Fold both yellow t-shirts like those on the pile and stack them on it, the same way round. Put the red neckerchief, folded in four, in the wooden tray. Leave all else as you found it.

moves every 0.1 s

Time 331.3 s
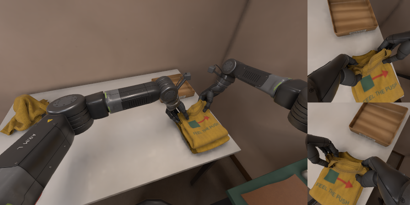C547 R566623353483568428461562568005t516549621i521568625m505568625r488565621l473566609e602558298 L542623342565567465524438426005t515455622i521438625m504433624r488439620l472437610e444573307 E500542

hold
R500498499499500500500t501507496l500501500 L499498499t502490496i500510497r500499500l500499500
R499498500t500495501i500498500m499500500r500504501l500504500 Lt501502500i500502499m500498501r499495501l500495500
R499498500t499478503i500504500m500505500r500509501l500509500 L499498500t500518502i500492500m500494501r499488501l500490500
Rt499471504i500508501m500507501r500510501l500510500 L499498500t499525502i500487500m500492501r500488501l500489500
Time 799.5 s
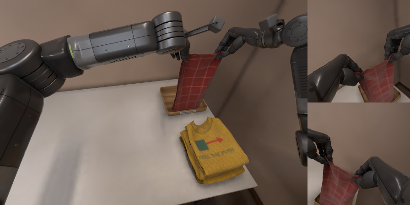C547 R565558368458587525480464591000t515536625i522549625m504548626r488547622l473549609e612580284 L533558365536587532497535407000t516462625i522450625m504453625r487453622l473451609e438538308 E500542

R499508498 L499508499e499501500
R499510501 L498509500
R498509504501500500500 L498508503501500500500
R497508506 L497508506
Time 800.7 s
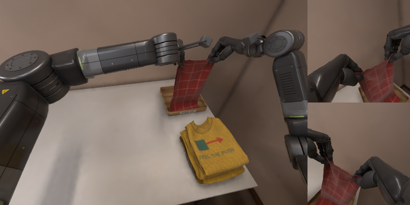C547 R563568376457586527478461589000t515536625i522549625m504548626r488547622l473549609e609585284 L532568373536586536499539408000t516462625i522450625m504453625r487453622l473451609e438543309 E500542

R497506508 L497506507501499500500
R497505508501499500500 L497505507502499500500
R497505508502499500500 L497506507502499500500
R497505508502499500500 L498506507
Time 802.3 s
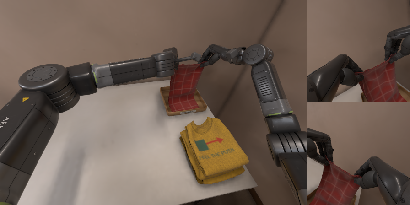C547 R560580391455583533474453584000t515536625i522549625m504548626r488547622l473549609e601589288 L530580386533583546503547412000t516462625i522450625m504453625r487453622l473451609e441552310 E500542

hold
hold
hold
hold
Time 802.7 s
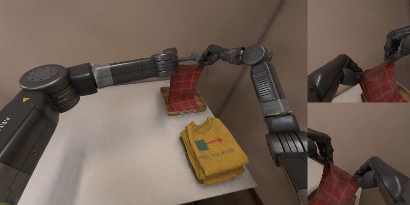C547 R560580391455583533474452584000t515536625i522549625m504548626r488547622l473549609e600589289 L529580386533583546503547412000t516462625i522450625m504453625r487453622l473451609e441552310 E500542

hold
hold
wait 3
Re503497500
R499498499e511491498
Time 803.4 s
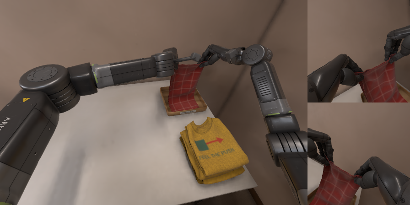C547 R560580391455583533474453584000t515536625i522549625m504548626r488547622l473549609e601589288 L529580386533583546503547412000t516462625i522450625m504453625r487453622l473451609e441552310 E500542

Re518484496
Re520481495
Re519479495
Re518478495
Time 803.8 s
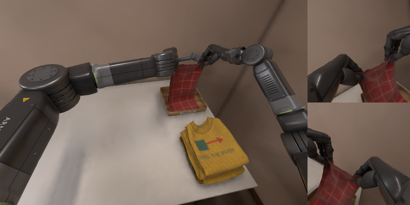C547 R560580391455583533474453584000t515536625i522549625m504548626r488547622l473549609e608582286 L529580386533583546503547412000t516462625i522450625m504453625r487453622l473451609e441552310 E500542

Re516477496
Re514478497
Re512478497
Re510478497
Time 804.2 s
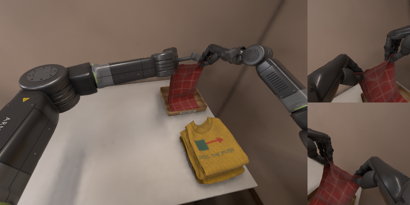C547 R560580391455583533474453584000t515536625i522549625m504549626r488547622l473549609e614573285 L529580386533583546503547412000t516462625i522450625m504453625r487453622l473451609e441552310 E500542

Re509477497
Re507478498
Re505480499
hold
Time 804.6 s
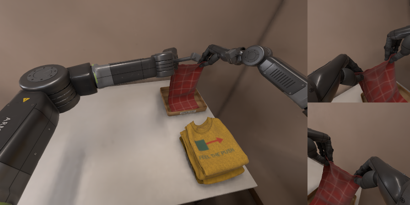C547 R560580391455583533475453584000t515536625i522549625m504549626r488547622l473549609e618564284 L529580387533583546503547412000t516462625i522450625m504453625r487453622l473451609e441552310 E500542

R499499499
hold
hold
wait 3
R499500500501500500500 L498500500501500501500
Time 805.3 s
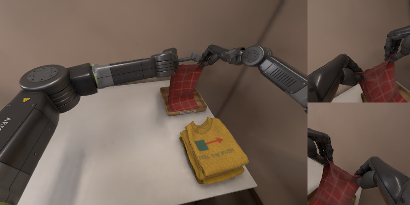C546 R560580392455583533474453584000t515536625i522549625m504549626r488547622l473549609e618563284 L529580387533583546503547412000t516462625i522450625m504453625r487453622l473451609e441552310 E500542

R498501502 L498502502
R498503504501500500500 L498504504501500500500
R497505506502500501500 L498506506501500500500
R497508508 L497507507502499500500
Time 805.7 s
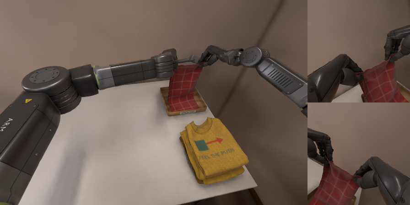C546 R560582394454582534475451583000t515536625i522549625m504549626r488547622l473549609e617565285 L529582389532582547503549413000t516462625i522450625m504453625r487453622l473451609e442553310 E500542

R497509509502499500500 L497508508502499500500
R497508509502499500500 L497508508503499500500
R496508509503499500500e491506507 L497509508
R497508509 L497510508502500500500
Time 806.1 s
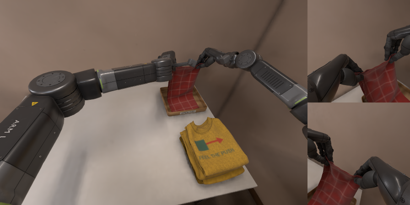C547 R559586398454581536474449582000t515536625i522549625m504549626r488547622l473549609e613568288 L528586392531581550504551414000t516462625i522450625m504453625r487453622l473451609e443556310 E500542

R497508509502500500500 L497509508502500500500
R497509509502500500500 L497509508503499500500
R497509508503500500500 L497509508
R497509508 L497509508502500500500
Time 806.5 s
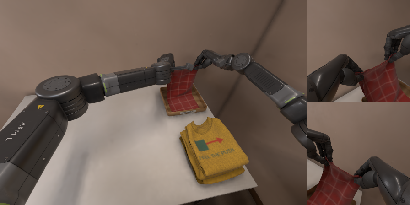C547 R558590402453580538474446580000t515536625i522549625m504549626r488547622l473549609e609571290 L527590396531580552504554416000t516462625i522450625m504453625r487453622l473451609e445560309 E500542

R497509508502500501500 L497508509502500501500
R497509509502500501500 L497510509503500501500e508505500
R497510509503500500500 L497510509
R497510508 L497510508502500500500
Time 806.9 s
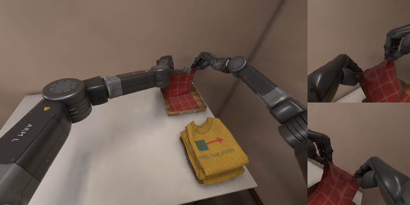C547 R557594406452578540474444578000t515536625i522549625m504549626r488547622l473549609e604575292 L527595400530578555503556417000t516462625i522450625m504453625r487453622l473451609e447562309 E500542

R498509507502500500500 L497509507502500500500
R497509506502500500500 L498510507503500500500
R498511506503500500500 L497511507503500500500
R498510505503500501500 L498511505
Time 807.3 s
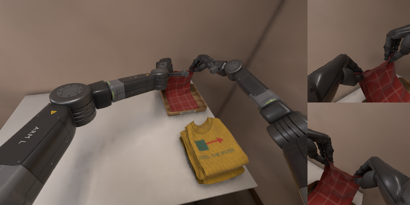C547 R557598409452577542474442577000t514536625i522549625m504548626r488547622l473549609e599578294 L526599403530577557503558419000t516462625i522450625m504453625r487453622l473451609e450566309 E500542

R498509504 L498508504502500500500
R498507502502501500500 L499506502502500500500
R498504501 L498504501
hold
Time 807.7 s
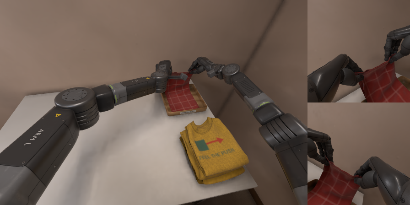C547 R556603411452575545475439575000t514536625i522549625m504548626r488547622l473549609e596581295 L526603405530575558503560420000t516462625i522450625m504453625r487453622l473451609e451568308 E500542

hold
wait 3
R500498499
hold
hold
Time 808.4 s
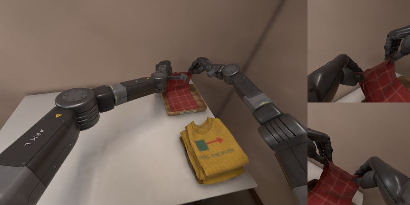C547 R557603411452575545475439575000t515536625i522549625m504548626r488547622l473549609e596581295 L526603406530575559503561420000t516462625i522450625m504453625r487453622l473451609e451569308 E500542

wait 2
R499498496 L499499497
R500499493 L499499494
R501500490499500500500 L500500491
R501500488 L501501488499500500500
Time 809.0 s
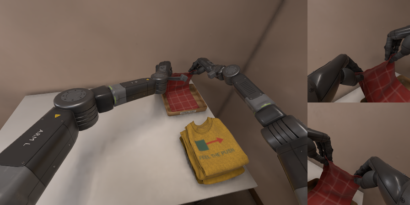C547 R557603409452576545475440576000t515536625i522549625m504548626r488547622l473549609e598582294 L526603404530575559503561420000t516462625i522450625m504453625r487453622l473451609e450569308 E500542

R501501486499499500500 L502502486498500500500e496498500
R501503484498499500500 L502502484
R502503484498500499500 L502502484499500500500
R502503484498500499500e516497490 L501505484498500499500
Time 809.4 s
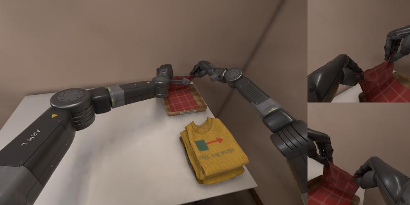C547 R558605404452577543474441577000t515536625i522549625m504548626r488547622l473549609e604582289 L527605398530577557503559419000t516462625i522450625m504453625r487453622l473451609e447569308 E500542

R501503484e514497490 L501505485498500499500
R502504484498500500500 L502505485498500500500
R502505485498500500500 L502505485498500500500
R502507485 L501507485498500500500
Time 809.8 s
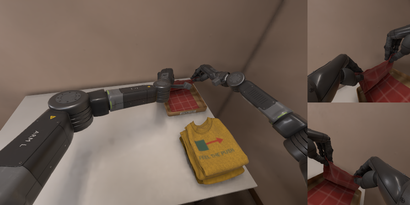C546 R559607399453578541474443578000t515536625i522549625m504548626r488547622l473549609e610582285 L528607393530578555503557418000t516462625i522450625m504453625r487453622l473451609e446571308 E500542

R501508485498500499500 L501508486498500499500
R501507486498500499500 L501508486498500499500
R501506486498500500500 L501508486498500500500e498502500
R501508486498499500500 L501507486498500500500
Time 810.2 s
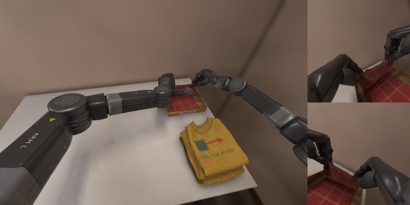C547 R560610393453579539474446580000t515536625i522549625m504548626r488547622l473549609e614581281 L529611387531579553504554416000t516462625i522450625m504453625r487453622l473451609e444573307 E500542

R501509486498500500500 L502508487498500500500
R502508487498500499500 L502509487498500499500
R501509488498500499500 L501509487498500499500
R501509488498500499500 L500510488498500499500
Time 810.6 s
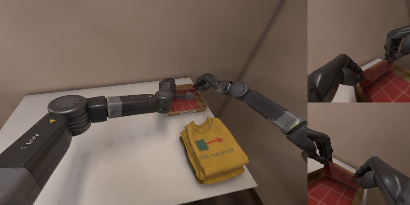C547 R561614387454581537474448581000t515536625i522549625m504549626r488547622l473549609e617581278 L530615382531581551504552415000t516462625i522450625m504453625r487453622l473451609e443574307 E500542

R500509489498500500500 L500509490498500500500
R501507490498500500500 L501508491498500500500
R500506492 L501506492
R500503495 L500504494
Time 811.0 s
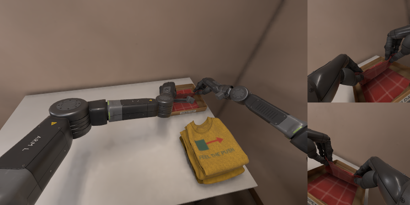C547 R562618384454582535474450583000t515536625i522549625m504549626r488547622l473549609e619582276 L531619378531582548505550413000t516462625i522450625m504453625r487453622l473451609e443577306 E500542

R499502497 L499501497
hold
L499499499
hold
R499498499
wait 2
R499499498 L499499498
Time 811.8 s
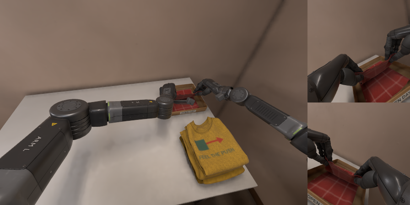C547 R562619383454582535474450583000t515536625i522549625m504549626r488547622l473549609e619582275 L531619378531582548504550413000t516462625i522450625m504453625r487453622l473451609e443577306 E500542

R499500496499500500500 L499501497499500500500
R500502494 L500503495e501499500
R500503493 L500503493e501500500
R500505492 L500504492e501502499
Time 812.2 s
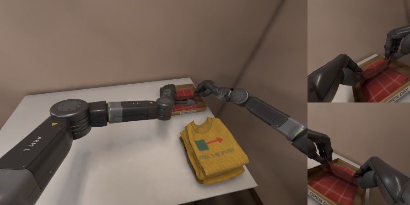C547 R562620382454582534474451583000t515536625i522549625m504549626r488547622l473549609e620582274 L531621376531582548504549413000t516462625i522450625m504453625r487453622l473451609e443577306 E500542

R500506492499500499500 L500506492499500499500
R501506492 L500507492
R501506492 L500507491
R500506492 L500507492
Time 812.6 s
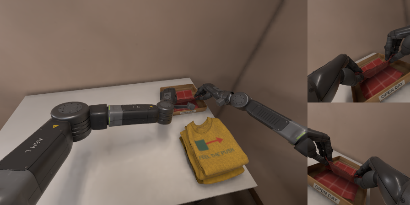C547 R563624379454583533473452584000t515536625i522549625m504549626r488547622l473549609e621583273 L531624373532582547505548412000t516462625i522450625m504453625r487453622l473451609e443580305 E500542

R500507492 L501507492
R500506492 L501507493
R500505493 L500506493
R500503495 L499504495
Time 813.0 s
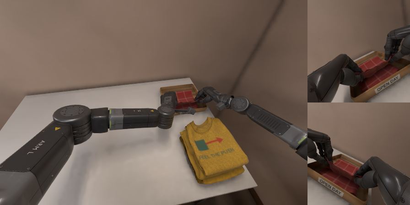C546 R563626377454583533473452584000t515536625i522549625m504549626r488547622l473549609e622584270 L532627371532582547505548412000t516462625i522450625m504453625r487453622l473451609e443582305 E500542

R499502497 L499502497
R499500498
hold
hold
R499497500 L499497500
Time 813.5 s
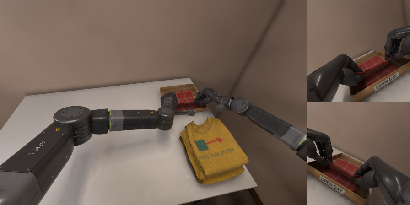C546 R563628376454583533473452584000t515536625i522549625m504549626r488547622l473549609e622585270 L532628370532582547505548412000t516462625i522450625m504453625r487453622l473451609e443583304 E500542

R499495503 L499495502
R498493506 L498493505
R497491508e497496507 L497491508
R497489509e496496509 L497490510
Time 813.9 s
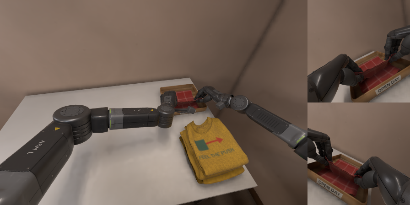C546 R563626378454583533473452584000t515536625i522549625m504549626r488547622l473549609e621584272 L532627372532582547505548412000t516462625i522450625m504453625r487453622l473451609e443581305 E500542

R497488510501500500500e495497509 L497489511501500500500
R496488511e494499509 L497488511
R497488512501500500500e493499510 L496487511e502489504
R497487512e493499510 L496488512501500500500
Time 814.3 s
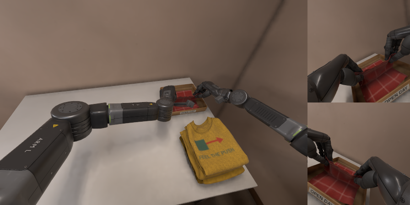C547 R562622383454582534473451583000t515536625i522549625m504549626r488547622l473549609e619583275 L531622377532582547505549413000t516462625i522450625m504453625r487453622l473451609e443578306 E500542

R497487511501500500500e493498509 L497488512
R497488511502500500500e493499509 L497489512502500501500
R497487511 L497487511502501501500
R496488511502501500500 L496488511502501500500
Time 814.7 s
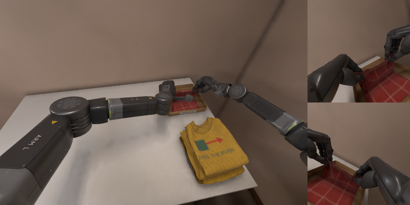C547 R561618387454582535473450582000t515536625i522549625m504549626r488547622l473549609e616582279 L530618382531582549504550414000t516462625i522450625m504453625r487453622l473451609e444575307 E500542

R497488511502501500500 L496488512502501500500
R496488511502501501500 L496489512502500500500
R497489511502501501500 L497489512502500500500
R497489511502501500500 L497489512502501500500
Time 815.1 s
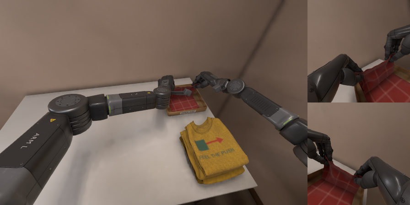C547 R560613392453580537475448581000t515536625i522549625m504549626r488547622l473549609e613582282 L529614387531580550503552415000t516462625i522450625m504453625r487453622l473451609e444573307 E500542

R497490512502500500500 L497490512502501500500
R496490513502500500500 L496490514502501500500
R496490514502501500500 L496490515502500500500
R496489516502501500500 L495489517502500500500e507492502
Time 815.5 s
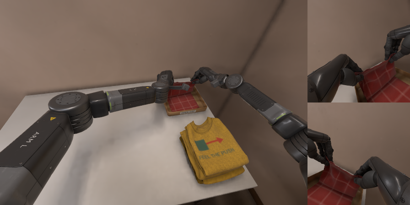C547 R559610399454579540475445580000t515536625i522549625m504548626r488547622l473549609e609582286 L528610394532579552502555416000t516462625i522450625m504453625r487453622l473451609e446572308 E500542

R496490517502501500500 L496490517502501500500
R496491515502501500500 L495491516502501500500
R496493512503501500500 L496493513502501500500
R497495507 L497495508502500500500
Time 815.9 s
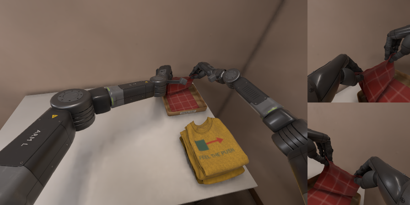C547 R558606405454578543477443579000t515536625i522549625m504548626r488547622l473549609e603582290 L527607401532578554501557418000t516462625i522450625m504453625r487453622l473451609e448569308 E500542

R499500501501501500500 L498500502
R501506495500501500500 L500507496500501500500
R501512490499501500500 L500512492
R501512488 L501512489499501500500
